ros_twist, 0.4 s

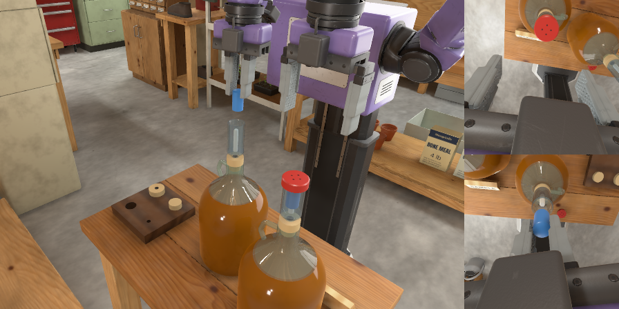R 480 50 443, 6 2 -100, 26 -96 0, 21. L 530 253 479, 0 0 -100, 0 -100 0, 94. Base. Camera 952 490 692, -62 -59 -52, -70 71 2

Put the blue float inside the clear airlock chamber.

right_twist: {linear: {x: 0.002, y: -0.002, z: -0.035}, angular: {x: 0.00, y: 0.00, z: 0.00}}
right_gripper: {position: 0.015}
left_twist: {linear: {x: 0.000, y: 0.000, z: 0.000}, angular: {x: 0.00, y: 0.00, z: 0.00}}
left_gripper: {position: 0.094}
cmd_vel: {linear: {x: 0.000, y: 0.000}, angular: {z: 0.000}}
